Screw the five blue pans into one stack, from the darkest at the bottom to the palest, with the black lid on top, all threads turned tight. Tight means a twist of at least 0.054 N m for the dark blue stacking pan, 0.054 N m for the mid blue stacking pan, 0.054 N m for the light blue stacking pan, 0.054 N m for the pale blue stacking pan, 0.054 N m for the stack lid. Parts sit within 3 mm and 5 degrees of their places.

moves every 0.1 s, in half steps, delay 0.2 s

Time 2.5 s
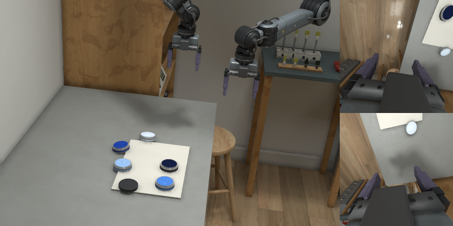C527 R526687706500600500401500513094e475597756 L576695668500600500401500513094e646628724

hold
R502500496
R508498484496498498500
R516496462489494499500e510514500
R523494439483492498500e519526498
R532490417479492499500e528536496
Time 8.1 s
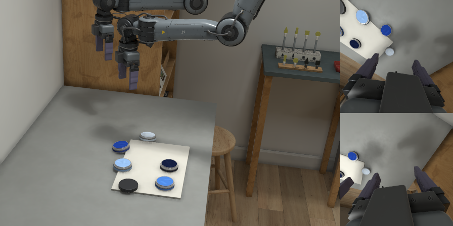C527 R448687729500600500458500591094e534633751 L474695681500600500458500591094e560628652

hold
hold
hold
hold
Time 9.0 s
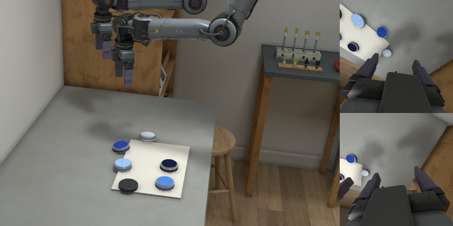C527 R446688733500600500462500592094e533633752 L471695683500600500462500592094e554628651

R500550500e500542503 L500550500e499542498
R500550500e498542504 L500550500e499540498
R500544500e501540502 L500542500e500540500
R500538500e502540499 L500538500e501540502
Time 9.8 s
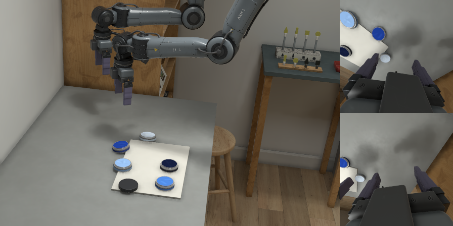C527 R446706733500600500462500592094e533650752 L471713684500600500462500592094e554645651

hold
R500500500
hold
hold
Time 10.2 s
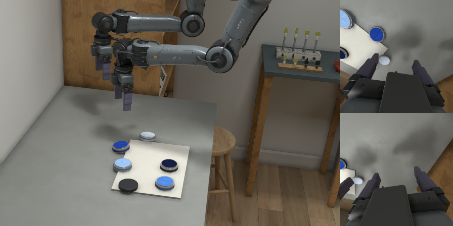C527 R446710733500600500462500592094e533656751 L471718684500600500462500592094e554652651

L500500500
hold
L502504496495504496500
L506514485484508492500
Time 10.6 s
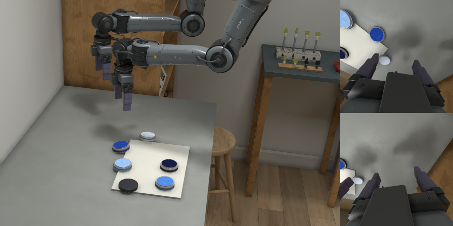C527 R446710733500600500462500592094e533656752 L471718683500600500462500592094e554651651

L506520472476510488500
L495530464474510492500
L476542466481506502500e444476477
L465552471495502509500e440472475
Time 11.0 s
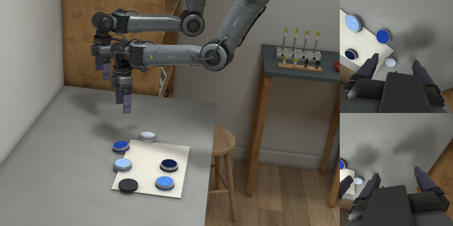C527 R446711733500600500462500592094e533656752 L472721679506599487468515594094e550650649

R499500498 L468556472506498508500e443470476
L482554471512492503500e444468477
L499544466515488496500e447464478
L511532459514484492500e451464480
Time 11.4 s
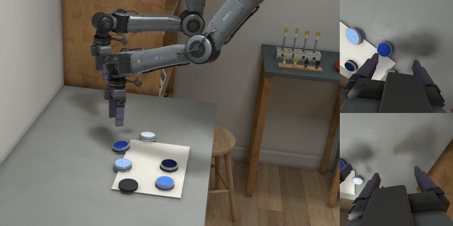C527 R446711733500600500462500592094e533656752 L465733673501599484467516593094e537644644

L520522457513480487500e458466482
L523512462512480486500e465472487
L521504471507484487500e474478492
L514500482505490491500e484484495
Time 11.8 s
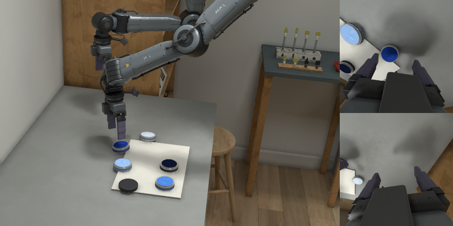C527 R446711733500600500462500592094e533656752 L468740664510599494456510589094e527636639

L507498492
hold
L500500500
hold
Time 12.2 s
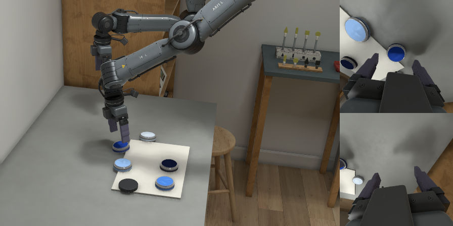C527 R446710733500600500462500592094e533656752 L471740660515599498451509587094e523633637

L498500501500500500488
L500506500
L502516499
L503524498
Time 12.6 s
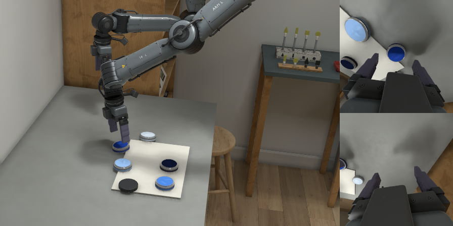C527 R446711733500600500462500592094e533656752 L471740660515599498451509587094e523633638

L502532499
L503536500500500503500e498498527
L503536500e504504522
L503530498e503502520
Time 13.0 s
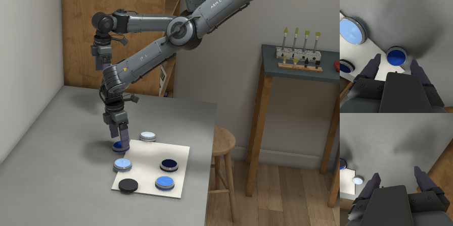C527 R446711733500600500462500592094e533656752 L471746660515599498451509587082e521631642

L503520500500500500470
L502510499
L500504500
hold
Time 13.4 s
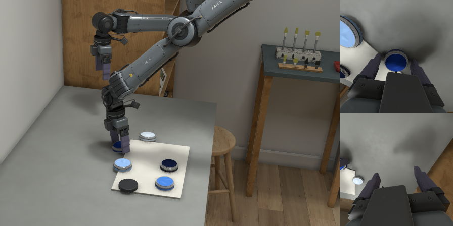C527 R446710733500600500462500592094e533656752 L472751660515599498451509587082e521632646

hold
hold
hold
L497492500500498500500e504506489
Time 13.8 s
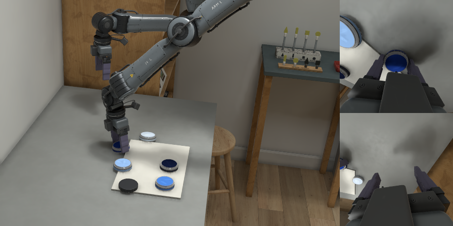C527 R446711733500600500462500592094e533656752 L472752660514599498451509587064e522632647

L494480499500496500500e512512476
L502468496498482501500
L512458493494460502500
L527458486492444503500
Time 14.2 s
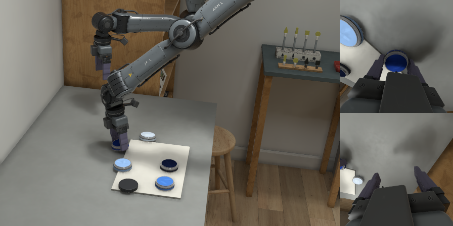C527 R446710733500600500462500592094e533656752 L471749660514599498448509585063e523633644

L546466474494426505500
L565474460492412506500
L577484453489404506500
L580490453489402506500
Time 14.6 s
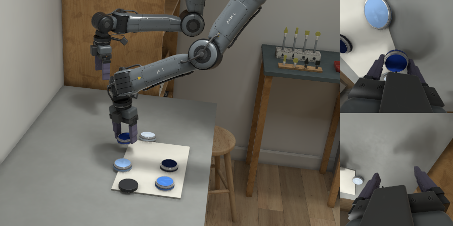C527 R446710733500600500462500592094e533656752 L479740656511599499414510551063e539644631

L578494454492400506500e639536513
L578494454495400506500e644524532
L583496453494402505500e636512538
L580496453494402505500e622500539
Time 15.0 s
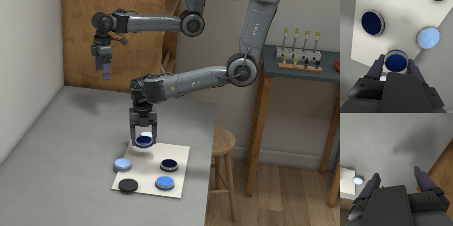C527 R446711733500600500462500592094e533656752 L496738645507600500403507479063e568654630

L572498456495402506500e603492544
L568498460496404505500e582488550
L555500467498416504500e558488549
L543502474498430504500e537490547
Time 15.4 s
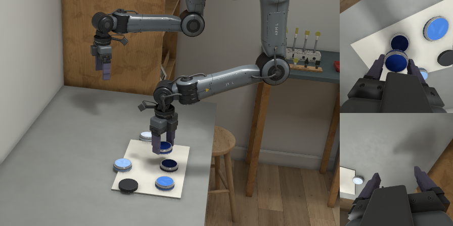C527 R446711732500600500462500592094e533656752 L512736636503600501443502418063e595655640

L528502481497452502500e520492535
L515502491498472501500
L506502495500488500500
L502500499
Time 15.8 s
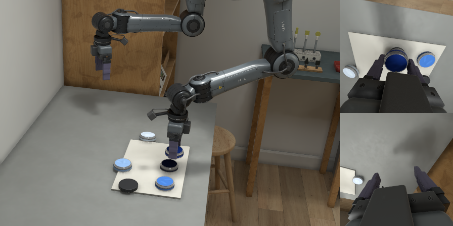C527 R446711733500600500462500592094e533656752 L521736631500600500485500401063e604653650

hold
hold
L493508501
L484516499
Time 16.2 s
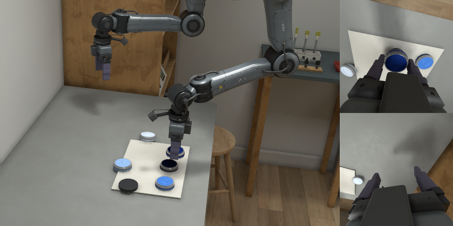C527 R446711733500600500462500592094e533656752 L521736631500600500488500401063e604652651

L480522500
L483528501
L488528501
L493526501
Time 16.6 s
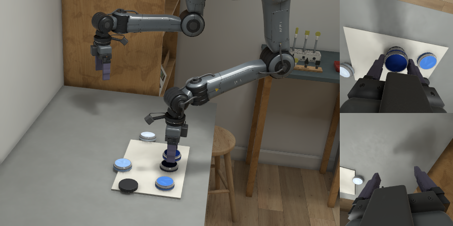C527 R446711733500600500462500592094e533656752 L518741631500600500488500401063e601653651

L497520500
L500516500
L502512499
L500510500
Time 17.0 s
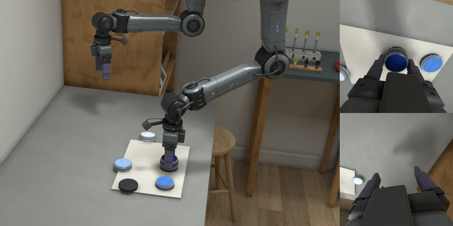C527 R446711733500600500462500592094e533656752 L516746631500600500488500401063e597654651

hold
L500502500500500500500
hold
hold
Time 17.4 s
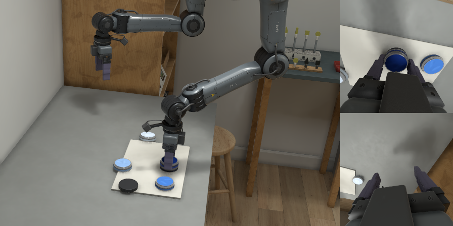C527 R446711733500600500462500592094e533656752 L517747631500600500488500401063e596654651

L500504500500512500500
L500504500500536500500
L500506500500560500500
L500506500500578500500
L500506500500590500500
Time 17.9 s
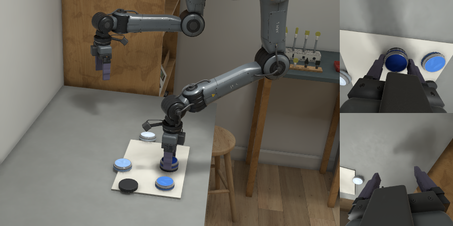C527 R446711733500600500462500592094e533656752 L517747631500600500475500403063e597654650

L500506500500594500500
L500504500500594500500
L500504500500594500500
L500506500500594500500
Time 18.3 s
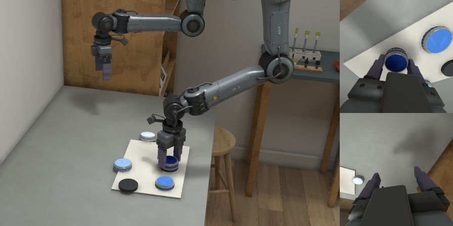C527 R446711733500600500462500592094e533656752 L517747631500600500422500437063e598654641

L500506500500594500500
L500504500499594498500
L500504500499594498500
L500506500500594500500
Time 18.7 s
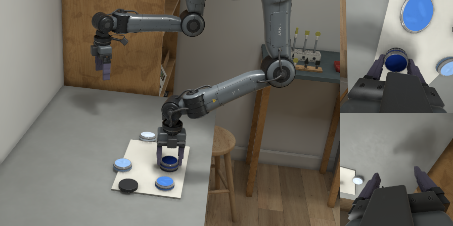C527 R446711732500600500462500592094e533656752 L517747631500600500400500503063e597654631

L501506502500594500500
L501506502499594498500
L501506502500594500500
L501506502500594500500
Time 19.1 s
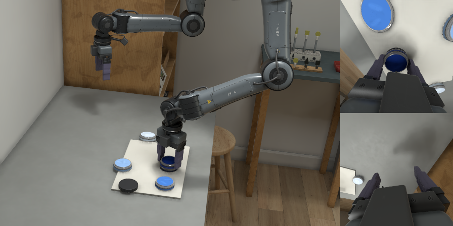C527 R446711732500600500462500592094e533656752 L516747631500600500426500567063e594652619

L501506502499594498500
L501506502500594500500
L501506502500594500500
L501506502500594500500
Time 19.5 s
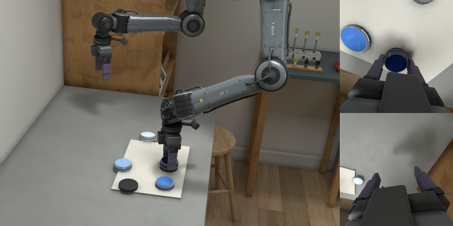C527 R446711732500600500462500592094e533656752 L516747631500600500488500599063e587649608

L501506502500594500500
L501506502500594500500
L501508502500594500500
L501506502500594500500
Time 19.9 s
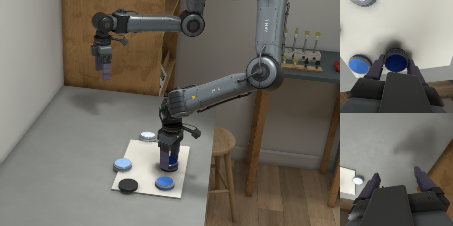C527 R446711732500600500462500592094e533656752 L516748631500600500555500583063e580644599

L501506502500590500500
L501506502500584500500
L501506502500570500500
L501508502500552500500
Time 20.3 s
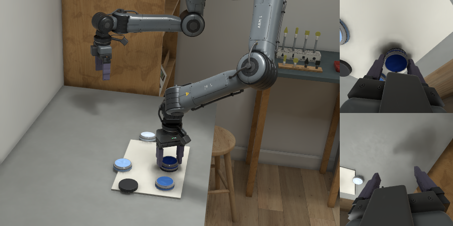C527 R446711732500600500462500592094e533656752 L516748631500600500596500528063e572640593

L501506502500536500500
L501506502500524500500
L501506502500514500500
L503506500
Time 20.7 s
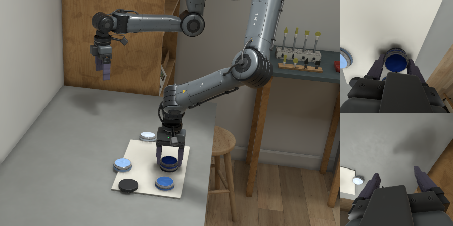C527 R446711732500600500462500592094e533656752 L516748631500600500599500488063e568637591

hold
hold
L503504500500502500510
L503502500500502500519
hold
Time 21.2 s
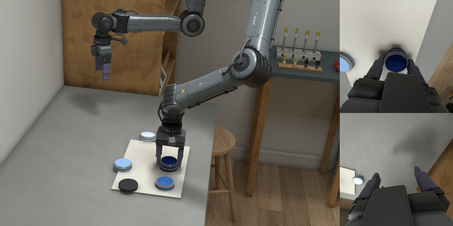C527 R446711733500600500462500592094e533656752 L516748631500600500598500482063e567637590

hold
hold
L499498498
L500496500
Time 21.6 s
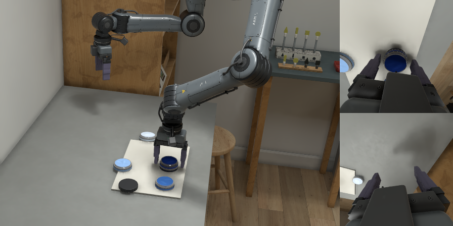C527 R446710733500600500462500592094e533656752 L517748631500600500598500481082e567637590

L500490500500496500500
L500482500500474500500
L500476500500450500500
L500470497500424500500
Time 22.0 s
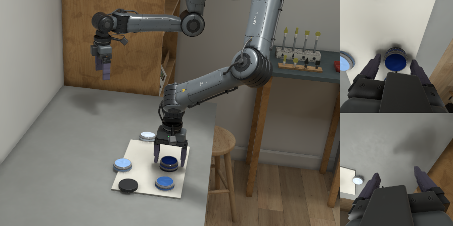C527 R446710733500600500462500592094e533656752 L517746631500600500599500485082e568637590

L499468493500406500500
L499472483500400500500
L498476474500396500500
L498484468500396500500
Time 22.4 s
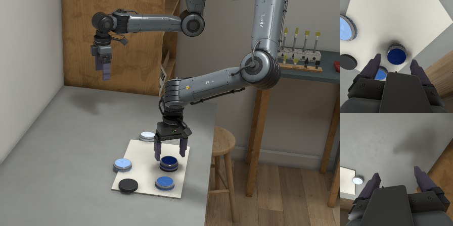C527 R446711733500600500462500592094e533656752 L516739629500600500589500545082e575638591

L496494465500396500500
L496498465500396500500
L497500464500396500500
L498500461500396500500e520514522
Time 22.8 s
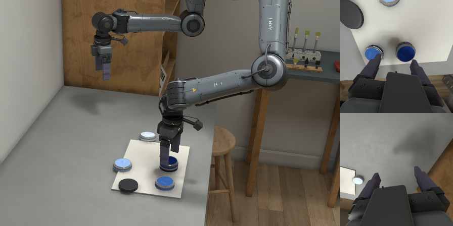C527 R446711733500600500462500592094e533656752 L516736622500600500530500595082e583641594

L496500462500398500500
L495500464500398500500
L496500465500396500500
L497500467500398500500
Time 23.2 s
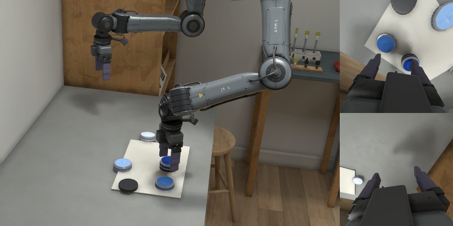C527 R446710733500600500462500592094e533656752 L515736614500600500453500588082e588645600

L498500468499400498500
L498502474499410498500
L497500480498426501500
L499500486498450501500
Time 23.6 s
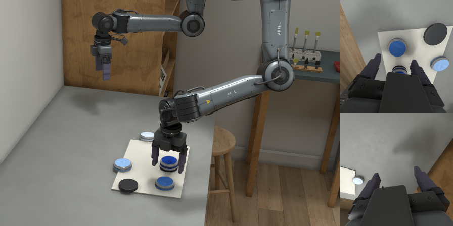C527 R446711733500600500462500592094e533656752 L515736607500600500405500530082e591649610

L499500493500470500500
L499500498500486500500
L500500500
hold
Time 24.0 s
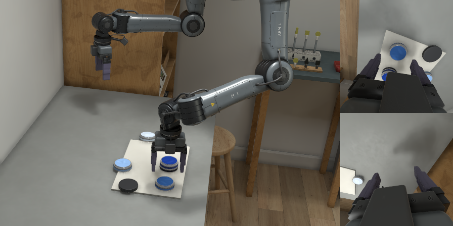C527 R446711733500600500462500592094e533656752 L514737604500600501400500495082e591652617

hold
L496510498
L493522498
L493532498
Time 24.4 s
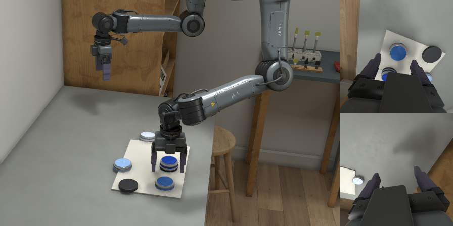C527 R446711733500600500462500592094e533656752 L514737604500600500400500495082e591652617

L495540496e487494480
L496542498
L498540497
L500530500
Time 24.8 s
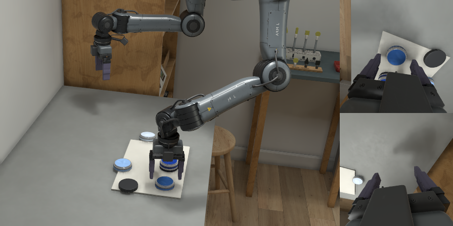C527 R446710733500600500462500592094e533656752 L513745603500600500400500495082e589651614

L500520500498500501470
L500510500
hold
hold
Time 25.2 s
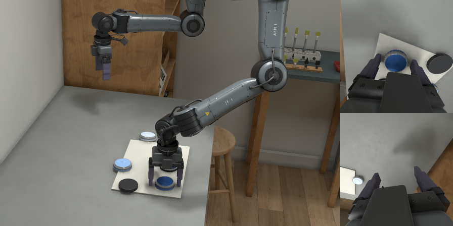C527 R446711733500600500462500592094e533656752 L513751603500600500400500495082e587651613

hold
hold
L500496500500498500500
L500480503500488500500
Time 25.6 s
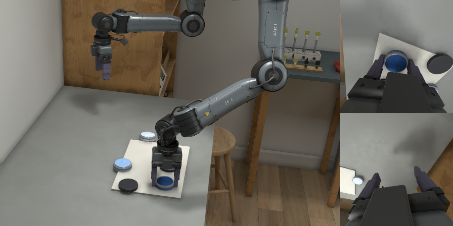C527 R446711733500600500462500592094e533656752 L513751603500600499400500495063e587651613

L501462507500472500500
L506444524502442499500
L512436541500414500500
L521450562500402500500
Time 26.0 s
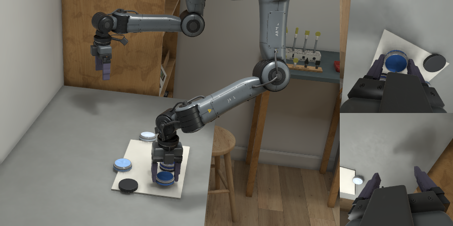C527 R446711732500600500462500592094e533656752 L513745604500600500402500479063e589652616

L526468579500400500500e552502606
L525480584500402500500e552492593
L524490580500406500500e544488562
L517496558499426498500e527492535
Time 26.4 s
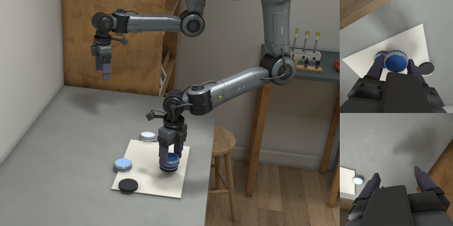C527 R446711733500600500462500592094e533656752 L517735619500600500442500419063e599654638

L510500533499452498500e513496523
L504500515500476500500
L502500506
hold
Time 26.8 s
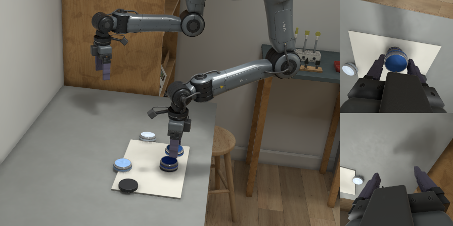C527 R446711733500600500462500592094e533656752 L521734630500600500487500401063e605652649

L499500498
L497502500
L493506501
L488512501
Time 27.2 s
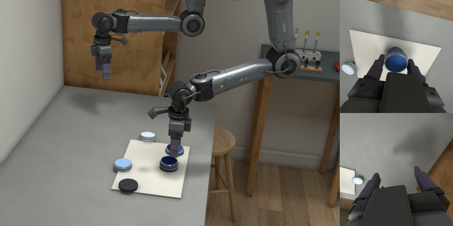C527 R446711733500600500462500592094e533656752 L521734630500600500488500401063e605652649

L484520502e478506507
L484526502e475506510
L487526503e478504507
L493524501e483502508
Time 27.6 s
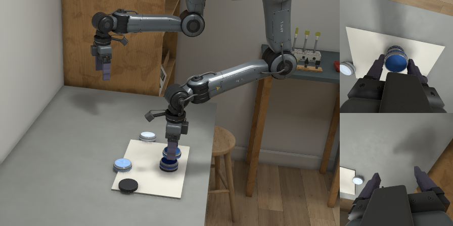C527 R446711733500600500462500592094e533656752 L518737630500600500488500401063e602653650

L497520500e487502510
L500516500e492500509
L502512499
L500508500
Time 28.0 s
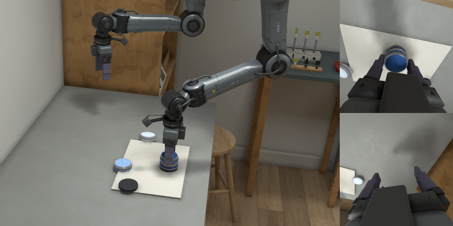C527 R446711733500600500462500592094e533656752 L516742631500600500488500401063e598654652

L500504500
L500502500
hold
hold
L500504500500512500500
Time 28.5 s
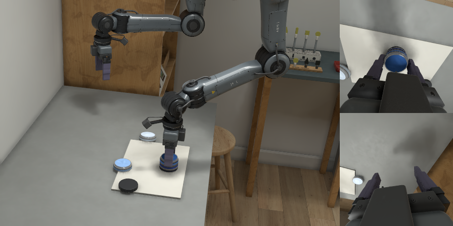C527 R446711733500600500462500592094e533656752 L517744631500600500488500401063e597654652

L500506500500536500500
L499506498500560500500
L499506498500578500500
L499506498500588500500
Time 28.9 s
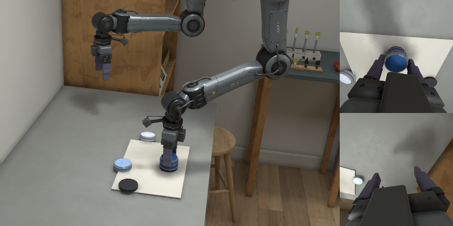C527 R446711733500600500462500592094e533656752 L517744631500600500470500405063e597654651

L499506498500592500500
L499506498500594500500
L499506498500594500500
L499506498500594500500
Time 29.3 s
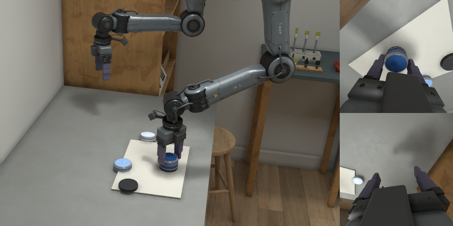C527 R446711733500600500462500592094e533656752 L516744630500600500417500444063e599654643

L499506498499594498500
L500506500497594500500
L499506498500594500500
L500506500500594500500
